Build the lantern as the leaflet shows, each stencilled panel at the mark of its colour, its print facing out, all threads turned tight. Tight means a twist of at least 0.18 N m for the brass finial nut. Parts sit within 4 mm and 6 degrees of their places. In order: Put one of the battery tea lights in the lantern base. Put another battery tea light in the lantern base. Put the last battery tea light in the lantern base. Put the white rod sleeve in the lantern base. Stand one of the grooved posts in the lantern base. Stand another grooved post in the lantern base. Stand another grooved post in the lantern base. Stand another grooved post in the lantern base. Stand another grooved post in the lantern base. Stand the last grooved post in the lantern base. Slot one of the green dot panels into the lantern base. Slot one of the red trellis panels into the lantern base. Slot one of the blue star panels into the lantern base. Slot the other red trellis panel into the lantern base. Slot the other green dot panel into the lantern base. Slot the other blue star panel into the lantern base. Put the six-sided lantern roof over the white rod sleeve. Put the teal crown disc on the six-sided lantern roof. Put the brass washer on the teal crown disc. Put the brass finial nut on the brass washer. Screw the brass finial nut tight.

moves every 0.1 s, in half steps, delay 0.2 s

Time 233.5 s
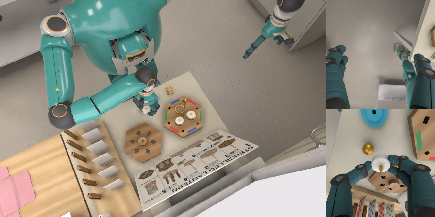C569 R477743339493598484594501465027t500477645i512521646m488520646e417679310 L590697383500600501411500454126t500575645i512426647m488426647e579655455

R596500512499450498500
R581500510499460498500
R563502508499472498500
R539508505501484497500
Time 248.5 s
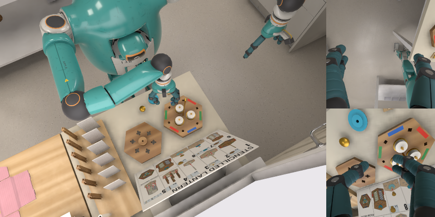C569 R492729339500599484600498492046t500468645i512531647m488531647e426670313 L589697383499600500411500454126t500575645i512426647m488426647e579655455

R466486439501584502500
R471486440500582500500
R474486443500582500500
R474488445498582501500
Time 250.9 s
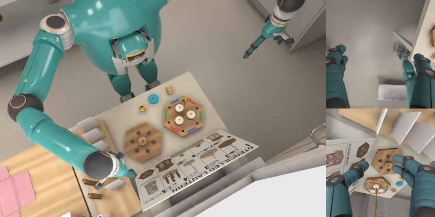C569 R458712271510599512428500569046t500468645i512531647m488531647e392663309 L590697383499600500411500454126t500575645i512426647m488426647e579655455

R474488450498582501500
R473486448499582498500
R473484446499582498500
R471484442498582501500
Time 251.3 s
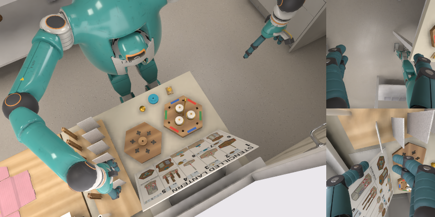C569 R452709259516599503483500599046t500468645i512531647m488531647e389661309 L590697383499600500411500454126t500575645i512426647m488426647e579655455

R471486440498584501500
R470488436500582500500
R468490432500578500500
R470502438498566501500
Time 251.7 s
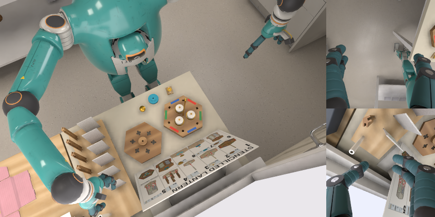C569 R445706246514599493545499589046t500468645i512531647m488531647e393659309 L590697383499600500411500454126t500575645i512426647m488426647e579655455

R475518447498546501500
R481528460498526501500
R489532478
R496526493
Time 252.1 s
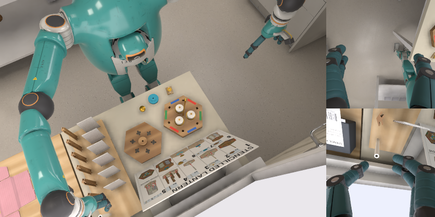C569 R440709234511599489575499567046t500468645i512531647m488531647e405662309 L590697383500600500411500454126t500575645i512426647m488426647e579655455

R499512498500500500500
hold
hold
R500500500
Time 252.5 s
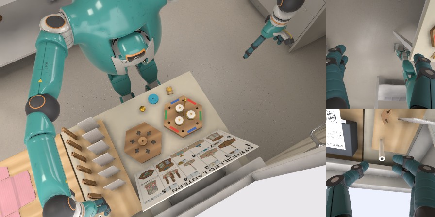C569 R439712233511599488575499566046t500468645i512531647m488531647e405664309 L589697383499600500411500454126t500575645i512426647m488426647e579655455

R500506500t500505500i500495500m500494500
R499520498
R501536497i500495500m500494500
R502548499t500505500i500495500m500495500
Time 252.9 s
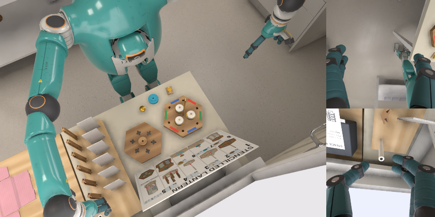C569 R439714233511599488575500566039t500471645i512528647m488527647e405665309 L590697383499600500411500454126t500575645i512426647m488426647e579655455

R502550499t500501500i500499500m500499500
R499540498t500506499i500496499m500495499
R500526500t500501500i500499500m500498500
Rt500507498i500495499m500494498
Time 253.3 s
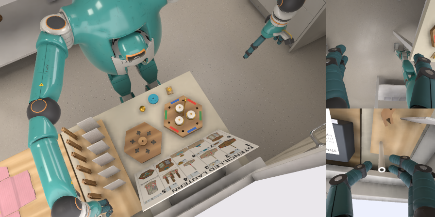C569 R440724233511599488575500566031t500475645i512524646m488523647e404670308 L589697383499600500411500454126t500575645i512426647m488426647e579655455

R500502500t500501500i500500501m500499500
Rt500499501i500499501m500501501
Rm500503501
Rt500503501i500495500m500496500
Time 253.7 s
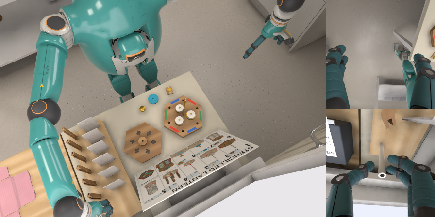C569 R440726233511599488575499566026t500478645i512522647m488520646e403670308 L590697383499600500411500454126t500575645i512426647m488426647e579655455

Rt500505500i500494500m500494500
Rt500505500i500494500
Rt500505500i500494500m500495500
Rt500505500i500494500m500494500
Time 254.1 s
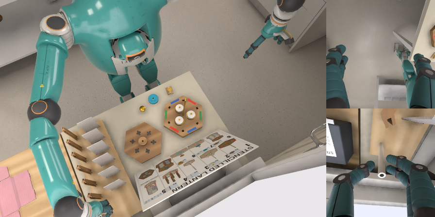C569 R440726233511599488575499566018t500482645i512517647m488516647e403670308 L590697383499600500411500454126t500575645i512426647m488426647e579655455

Rt500505500i500494500m500494500
Rt500505500i500494500m500494500
Rt500505500i500494500m500494500
Rt500505500i500494500m500494500
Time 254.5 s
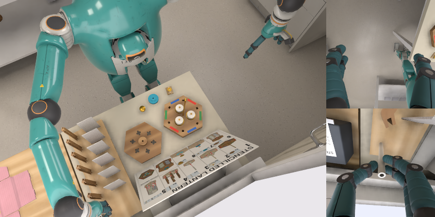C569 R440726233511599488575499566006t500487646i512510647m488510647e403670308 L590697383499600500411500454126t500575645i512426647m488426647e579655455

Rt500503499i500498499m500497499
Rt500504498i500498498m500497498
hold
R500494500
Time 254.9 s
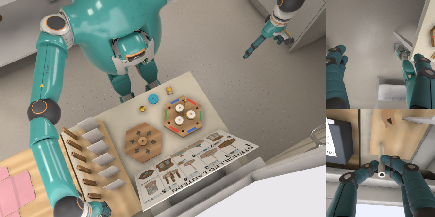C569 R440726233511599488575499566003t500488646i512508647m488509647e403670308 L590697383499600500411500454126t500575645i512426647m488426647e579655455

R500478500
R501458502500498500500
R505438511501492502500t500503498i500497499
R518430526500480500500
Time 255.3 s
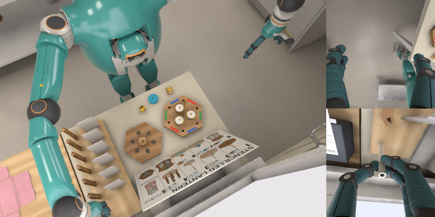C569 R440722233511599488575499566003t500489646i512508647m488509647e403669308 L590697383499600500411500454126t500575645i512426647m488426647e579655455

R537442551500462500500
R552456572502446499500
R562460585502432499500e468470506
R567464592502422499500
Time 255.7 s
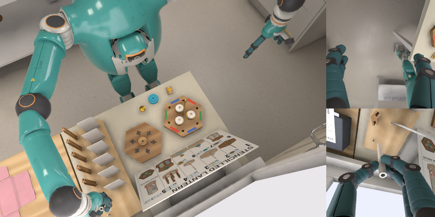C569 R447708243513599491554500584003t500489645i512508647m488509647e397661309 L589697383499600500411500454126t500575645i512426647m488426647e579655455

R566466590503418501500
R563468587504418501500
R562470583504416499500
R560470580504416499500
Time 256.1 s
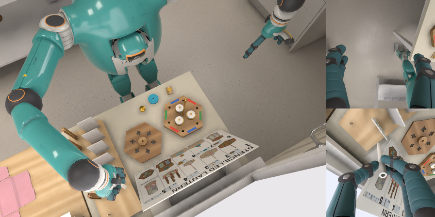C569 R461700263515599501496499600002t500489645i512508647m488509647e396656310 L590697383499600500411500454126t500575645i512426647m488426647e579655455

R558470578503416501500
R558472578503416501500
R558472578503416501500
R557472576503416501500
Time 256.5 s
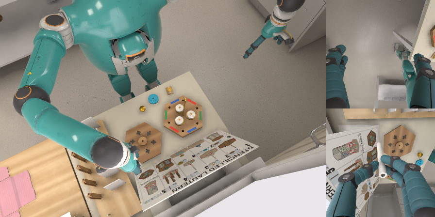C569 R474693281510599511436498577002t500489645i512508647m488509647e405654311 L590697383499600500411500454126t500575645i512426647m488426647e579655455

R558472578503416501500
R558472578502418499500e562470523
R561470582500416500500e565452534
R562468583501416502500e570456543
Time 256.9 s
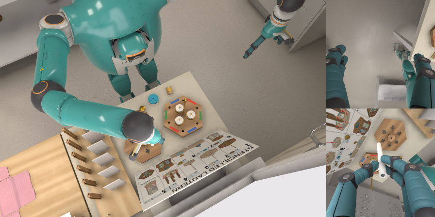C569 R487687299500599516403497523002t500489645i512508647m488509647e418649315 L590697383499600501411500454126t500575645i512426647m488426647e579655455

R563466589501416502500e576458550
R566468590500418500500e574458556
R565470589500424500500e574464563
R563470587500432500500e571468568
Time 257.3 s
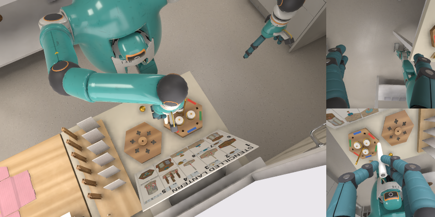C569 R500680318490599513408495460002t500489645i512508647m488509647e435640325 L590697383499600501411500454126t500575645i512426647m488426647e579655455

R553478576500446500500i500498499m500496498e558480559
R542490560500462500500
R526502538500476500500
R514512519500486500500
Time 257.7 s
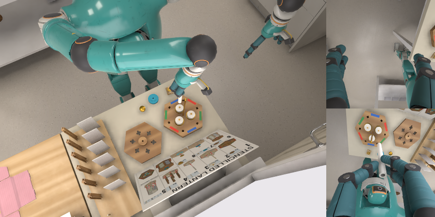C569 R512676335485599507433495426002t500489645i512508647m488508647e448635338 L590697383499600500411500454126t500575645i512426647m488426647e579655455

R506510506
R503504501499498498500
R500502500
hold
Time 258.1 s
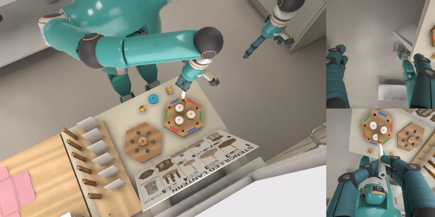C569 R514677337484599506438495422002t500489645i512508646m488508646e450636339 L590697383499600500411500454126t500575645i512426647m488426647e579655455

R500500500
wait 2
R503502497
R507504496501500497500
R506506494501500496500
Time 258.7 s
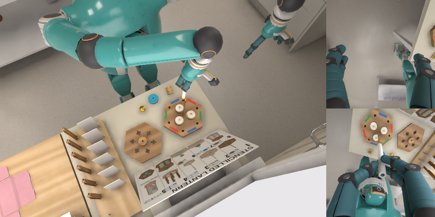C569 R514678337485599506438495422002t500489645i512508646m488508646e450636339 L590697383499600500411500454126t500575645i512426647m488426647e579655455

R505508494
R501510497
R500510500
R500508500
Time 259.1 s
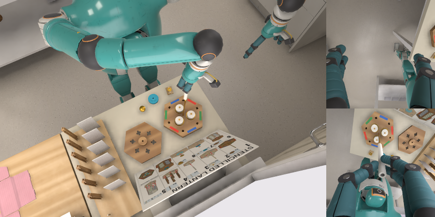C569 R515679336487599506438496422002t500489645i512508646m488508646e450637339 L590697383499600500411500454126t500575645i512426647m488426647e579655455

R500510500
R500510500
R500506500
R500502500
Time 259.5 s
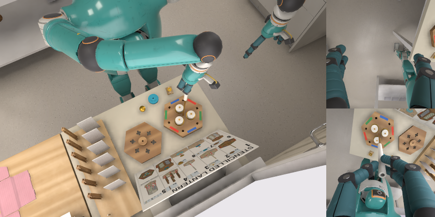C569 R515681336487599506438496422002t500489645i512508646m488508646e450638338 L590697383499600500411500454126t500575645i512426647m488426647e579655455

hold
hold
R500514500
R500532500
R500552500
